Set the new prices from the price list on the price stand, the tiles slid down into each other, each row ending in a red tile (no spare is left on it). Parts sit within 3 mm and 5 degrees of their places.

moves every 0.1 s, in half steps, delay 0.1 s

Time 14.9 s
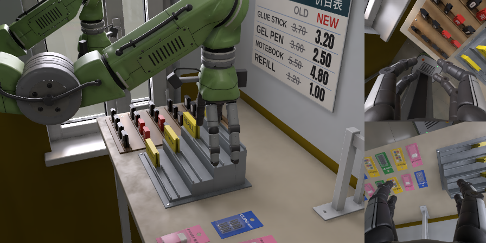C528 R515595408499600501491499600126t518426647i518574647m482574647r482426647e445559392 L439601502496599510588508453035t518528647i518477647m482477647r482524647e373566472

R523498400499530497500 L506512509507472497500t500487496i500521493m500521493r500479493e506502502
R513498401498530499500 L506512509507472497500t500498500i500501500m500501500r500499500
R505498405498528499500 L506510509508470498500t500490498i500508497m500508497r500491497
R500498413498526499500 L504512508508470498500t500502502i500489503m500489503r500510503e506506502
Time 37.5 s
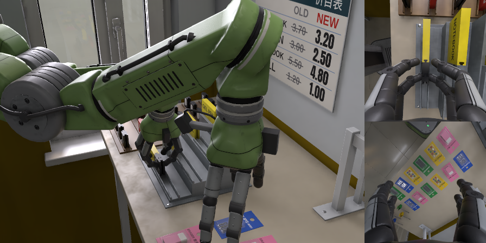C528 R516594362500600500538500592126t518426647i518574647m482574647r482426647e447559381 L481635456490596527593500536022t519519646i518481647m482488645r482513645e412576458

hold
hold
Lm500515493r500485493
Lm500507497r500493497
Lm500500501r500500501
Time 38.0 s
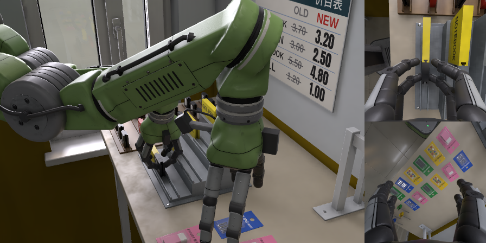C528 R516595362500600500538500592126t518426647i518574647m482574647r482426647e447559381 L481635456490596527593499536022t519519646i518481647m482488645r482513645e412576458

Lt500501500i500499500m500499500r500501500
Lt500502500i500498500m500499500r500501500
Lt500503500i500497500m500498499r500502499
Lt500502500
hold
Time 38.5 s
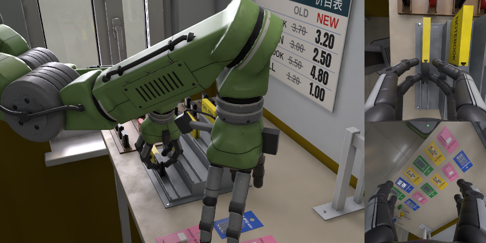C528 R516595362500600500538500592126t518426647i518574647m482574647r482426647e447559381 L481635456490596527593499536028t519522646i518478647m482485645r482516645e412576458

Lm500495501r500504501
L497496501m500494501r500505501
L497490501m500495501r500505501
L497472501m500496501r500503501
L496448502r500502501
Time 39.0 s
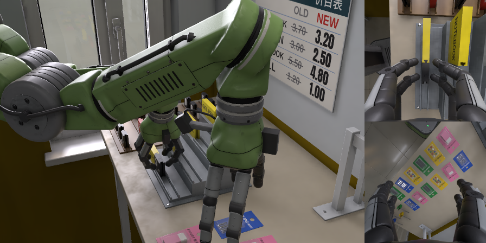C528 R516595362500600500538500592126t518426647i518574647m482574647r482426647e447559381 L481634457490596527593499536028t519522646i518478647m482480645r482520646e412576458

L489434517
L480428534
L468440556
L458460575
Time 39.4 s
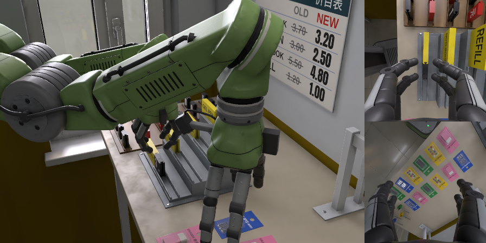C528 R516595362500600500538500592126t518426647i518574647m482574647r482426647e447559381 L478620461491596527594499535028t519522646i518478647m482478646r482522647e408572461

L449482588
L447498592
L445508591
L445514591
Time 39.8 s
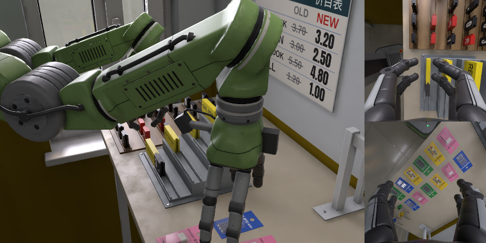C528 R516594362500600500538500592126t518426647i518574647m482574647r482426647e447559381 L468617480491596527594499535028t519522646i518478647m482478646r482522647e397574468

L446520589
L444522588
L444522588
L445524586
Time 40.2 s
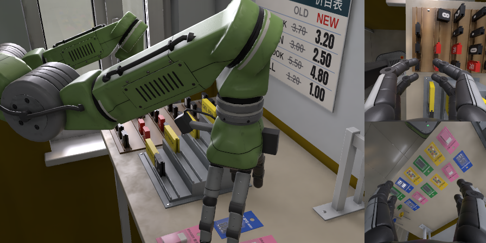C528 R516595362500600500538500592126t518426647i518574647m482574647r482426647e447559381 L458620497491596527593499536028t519522646i518478647m482478646r482522647e389578472

L447524585502500501500
L448526583
L455524568
L467520550
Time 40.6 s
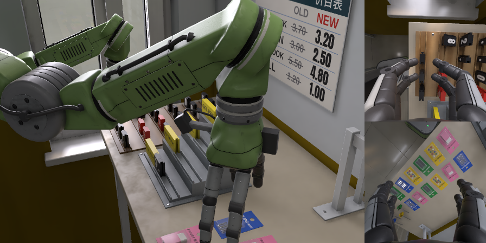C528 R516594362500600500538500592126t518426647i518574647m482574647r482426647e447559381 L446626517490596526593500536028t519522646i518478647m482478646r482522647e380582475

L480514530
L490506512
L495502504
hold
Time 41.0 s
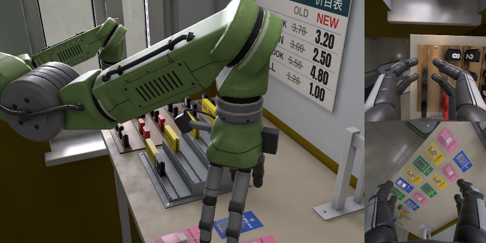C528 R516594362500600500538500592126t518426647i518574647m482574647r482426647e447559381 L442629523490596527593500536028t519522646i518478647m482478646r482522647e379583475

hold
L498500499
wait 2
L497500501i500501500
L498514499t500498499i500504499m500503499r500496499
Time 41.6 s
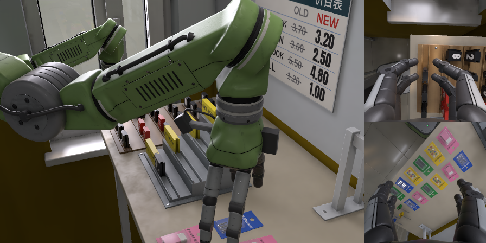C528 R516594362500600500538500592126t518426647i518574647m482574647r482426647e447559381 L442629523490596527593500536028t519522646i518478647m482478646r482522647e379583475

L500528500t500488496i500517494m500516495r500483494
L499530502t500499500i500503499m500502500r500497499
L497524501t500490497i500514495m500514495r500486495
Lt500504502i500492503m500495502r500507503
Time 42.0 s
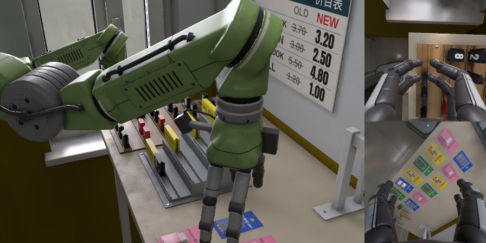C528 R516594362500600500538500592126t518426647i518574647m482574647r482426647e447559381 L443635523490596527593500536013t519517645i518487644m482485645r482514644e379584475

Lm500494503
L497502498m500493503r500509503
Li500496501m500497501r500504501
Lm500510500r500490500
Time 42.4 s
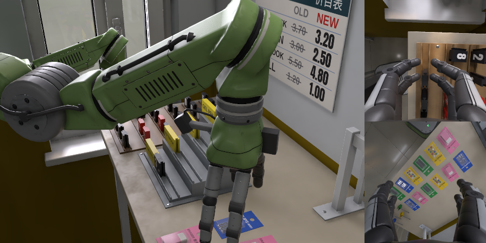C528 R516594362500600500538500592126t518426647i518574647m482574647r482426647e447559381 L442636522490596527593500536021t519519646i518482646m482481647r482519647e379585475

Lm500517494r500484494
Lm500517493r500483493
Lm500516492r500484492
Lm500516492
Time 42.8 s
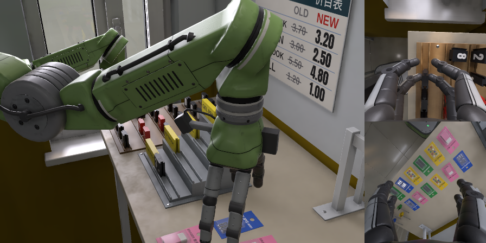C528 R516594362500600500538500592126t518426647i518574647m482574647r482426647e447559381 L443636522490596527593500536022t519519646i518481646m482488645r482513645e379585475

Lr500484492
hold
hold
Lr500484493
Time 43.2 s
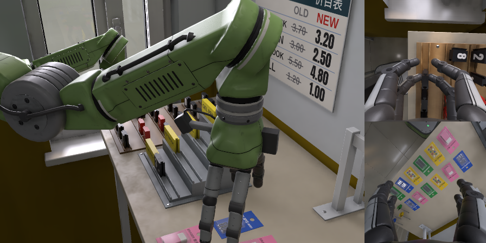C528 R516594362500600500538500592126t518426647i518574647m482574647r482426647e447559381 L442636522490596527593500536022t519519646i518481646m482488645r482513645e379585475

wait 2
L497494501
L497484501
L499462497
L504440491
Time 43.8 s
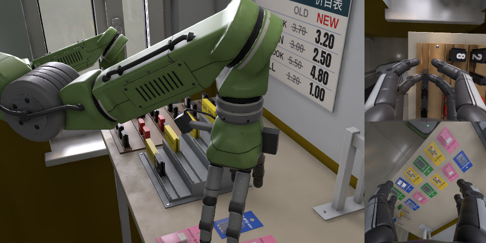C528 R516594362500600500538500592126t518426647i518574647m482574647r482426647e447559381 L442633522490596527593500536022t519519646i518481646m482488645r482513645e379584475

L514430471
L528434451
L538454432
L545474417
